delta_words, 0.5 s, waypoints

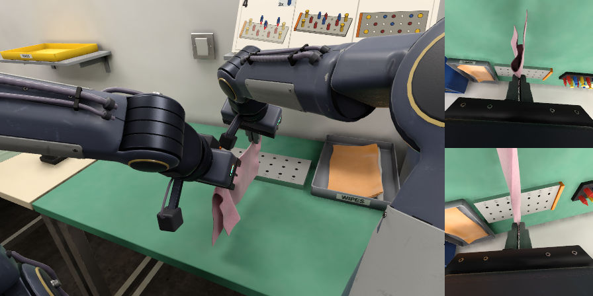R 55 296 562, 12 81 58, -89 -17 42, 2. L -22 296 406, 29 74 60, -90 0 43, 2. Base. Camera 451, -3 49 87, 100 7 0

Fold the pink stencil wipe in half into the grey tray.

R right 2 near 1 tipaway 0 close 2 L right 1 near 1 tipaway 0 close 2 B505391500
